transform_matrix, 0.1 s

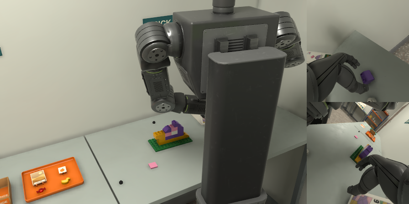R 381 -140 92, 0 0 -100, -22 97 0, 54, tips 12 6 104, 20 73 106, 5 73 105, -8 34 56, -18 33 50. L 220 -233 47, 0 0 -100, -22 98 0, 55, tips 13 -5 104, 20 -73 105, 5 -72 105, -8 -34 55, -18 -33 50. Base. Camera -761 405 817, 86 -20 -46, -24 -97 -3
right matrix: -0.975 -0.223 -0.001 0.381 -0.223 0.975 0.002 -0.140 0.000 0.002 -1.000 0.092; gripper: 0.054; thumb: 0.012 0.006 0.104; index: 0.020 0.073 0.106; middle: 0.005 0.073 0.105; ring: -0.008 0.034 0.056; little: -0.018 0.033 0.050
left matrix: -0.975 -0.220 0.004 0.220 -0.220 0.975 -0.001 -0.233 -0.004 -0.002 -1.000 0.047; gripper: 0.055; thumb: 0.013 -0.005 0.104; index: 0.020 -0.073 0.105; middle: 0.005 -0.072 0.105; ring: -0.008 -0.034 0.055; little: -0.018 -0.033 0.050
base: 0.000 0.000 0.000

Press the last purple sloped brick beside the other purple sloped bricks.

right thumb: 0.012 0.005 0.104; index: 0.020 0.072 0.106
left matrix: -0.975 -0.220 0.002 0.221 -0.220 0.975 0.000 -0.233 -0.002 -0.001 -1.000 0.046; gripper: 0.053; thumb: 0.013 -0.007 0.104; index: 0.020 -0.071 0.105; middle: 0.005 -0.071 0.105
